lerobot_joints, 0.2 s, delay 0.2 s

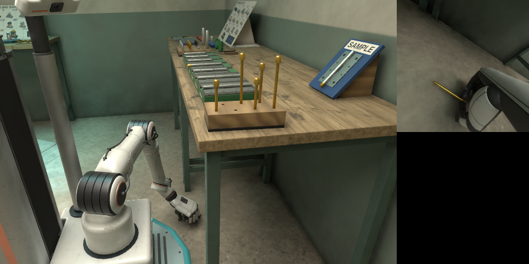R joints -72 80 82 -79 48 138, 355 476 -3, 0 0 -100, 95 -32 0, 0, tips 24 51 154, 26 80 156, 9 61 102, -14 57 91, -30 56 82. Torso joints 18. Base. Camera 244 -710 1118, 13 89 -43, 99 -16 -2
{"j1.pos": -72.1, "j2.pos": 79.5, "j3.pos": 81.7, "j4.pos": -78.9, "j5.pos": 48.1, "j6.pos": 138.1, "grip.pos": 0, "thumb_x.pos": 24.5, "thumb_y.pos": 51.0, "thumb_z.pos": 154.2, "index_x.pos": 25.9, "index_y.pos": 80.5, "index_z.pos": 155.8, "middle_x.pos": 9.3, "middle_y.pos": 61.4, "middle_z.pos": 101.9, "ring_x.pos": -14.3, "ring_y.pos": 57.2, "ring_z.pos": 90.6, "little_x.pos": -30.0, "little_y.pos": 55.8, "little_z.pos": 81.9, "t1.pos": 18.4, "forward.pos": 0.0, "left.pos": 0.0, "turn_left.pos": 0.0}

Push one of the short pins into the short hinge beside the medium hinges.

{"j1.pos": -72.2, "j2.pos": 78.4, "j3.pos": 82.6, "j4.pos": -78.7, "j5.pos": 48.1, "j6.pos": 137.9, "grip.pos": 0, "thumb_x.pos": 24.5, "thumb_y.pos": 53.3, "thumb_z.pos": 153.3, "index_x.pos": 25.8, "index_y.pos": 78.5, "index_z.pos": 155.2, "middle_x.pos": 9.3, "middle_y.pos": 61.3, "middle_z.pos": 95.1, "ring_x.pos": -14.2, "ring_y.pos": 58.2, "ring_z.pos": 84.3, "little_x.pos": -29.3, "little_y.pos": 57.3, "little_z.pos": 76.7, "t1.pos": 18.4, "forward.pos": -0.1, "left.pos": 0.1, "turn_left.pos": 0.0}
